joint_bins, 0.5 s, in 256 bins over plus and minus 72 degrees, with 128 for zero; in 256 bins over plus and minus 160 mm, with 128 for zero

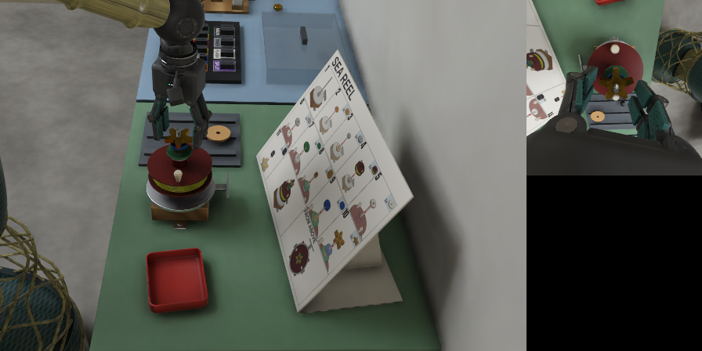R joints 162 -1 36 104 -10 -62 131, 594 87 177, -1 -1 -100, -100 2 1, 64. Torso joints 415. Camera 926 -758 881, -15 73 -67, 97 25 6

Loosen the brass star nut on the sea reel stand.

128 128 128 128 128 128 128 90 128
